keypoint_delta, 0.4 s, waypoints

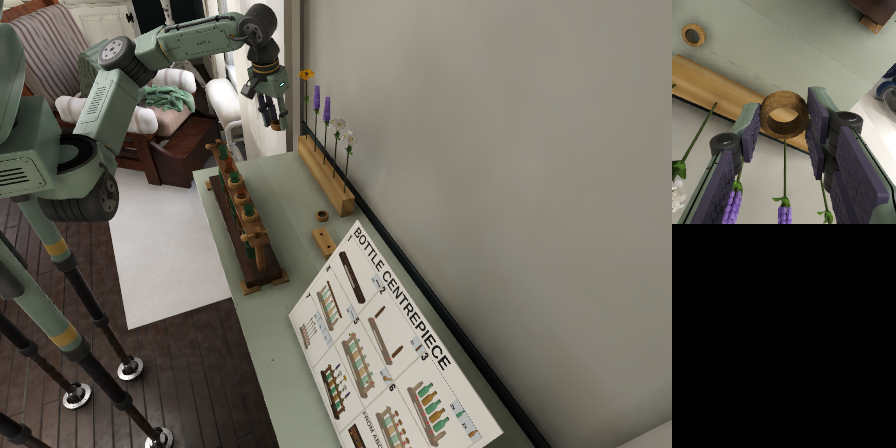R -125 517 910, 10 98 14, -82 0 57, 34. Base. Camera 781, 4 70 71, 100 -6 0

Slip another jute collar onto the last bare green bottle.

R500500500492500505508500494 B445514500
